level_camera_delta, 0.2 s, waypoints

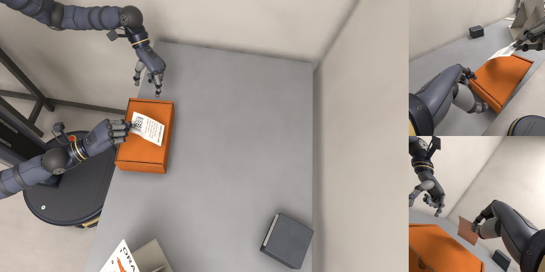R -201 756 369, 78 50 38, 45 -87 22, 0, tips 16 42 124, 17 53 125, 7 45 63, -11 43 56, -22 42 51. L -174 803 542, -23 88 -42, -85 3 53, 47, tips 15 -4 124, 15 -89 126, 6 -44 74, -10 -40 66, -22 -39 59. Base. Camera 1732, 2 91 41, 100 -2 0

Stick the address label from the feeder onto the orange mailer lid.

R500502500500500500501t502509497i502491497m500500501r500500501l501499501 L501498492500503497499t500500500i500501500m500500499r500500500l500500500 B500500500
